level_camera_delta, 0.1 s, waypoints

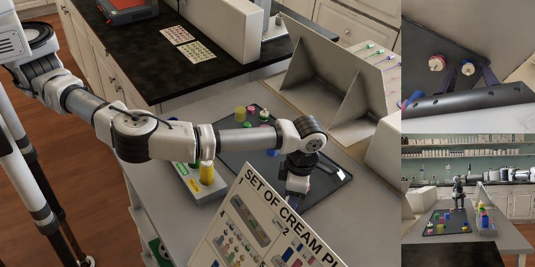R 212 758 581, -1 100 1, -27 0 -96, 54. Base. Camera 1654, -2 67 74, 100 3 0

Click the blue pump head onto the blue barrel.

R500506499500500500471 B500501500
